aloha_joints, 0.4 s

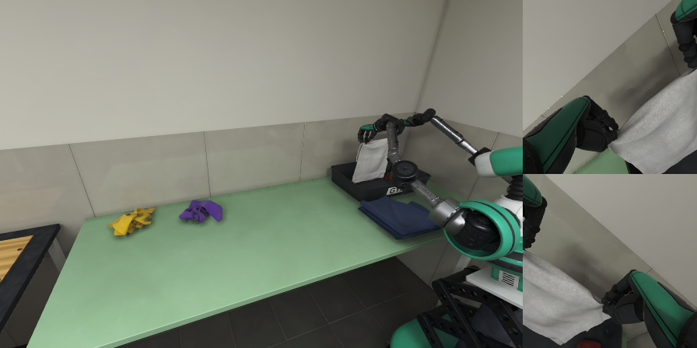R joints 117 16 -60 49 53 -74 25, 773 -130 328, 28 2 -96, 96 6 28, 0, tips 14 41 124, 22 52 126, 4 51 125, -12 47 122, -28 49 109. L joints 118 8 -62 43 52 -72 27, 776 73 321, 28 -2 -96, -96 8 -28, 0, tips 14 -40 124, 23 -53 126, 3 -51 125, -13 -47 121, -28 -49 109. Torso joints 143. Base. Camera -262 1112 774, 83 -32 -45, -36 -93 1
[2.051, 0.148, -1.076, 0.752, 0.899, -1.252, 0.466, 0.00, 0.014, -0.040, 0.124, 0.023, -0.053, 0.126, 0.003, -0.051, 0.125, -0.013, -0.047, 0.121, -0.028, -0.049, 0.109, 2.034, 0.280, -1.048, 0.850, 0.917, -1.284, 0.430, 0.00, 0.014, 0.041, 0.124, 0.022, 0.052, 0.126, 0.004, 0.051, 0.125, -0.012, 0.047, 0.122, -0.028, 0.049, 0.109, 0.143, 0.000, 0.000, 0.000]

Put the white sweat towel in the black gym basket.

[1.981, 0.152, -1.086, 0.756, 0.865, -1.180, 0.480, 0.00, 0.020, -0.075, 0.105, 0.019, -0.030, 0.116, 0.004, -0.042, 0.120, -0.013, -0.047, 0.122, -0.028, -0.049, 0.109, 1.964, 0.289, -1.056, 0.865, 0.885, -1.216, 0.444, 0.00, 0.020, 0.077, 0.105, 0.018, 0.029, 0.115, 0.005, 0.041, 0.119, -0.012, 0.048, 0.122, -0.028, 0.049, 0.109, 0.143, 0.000, 0.000, 0.000]
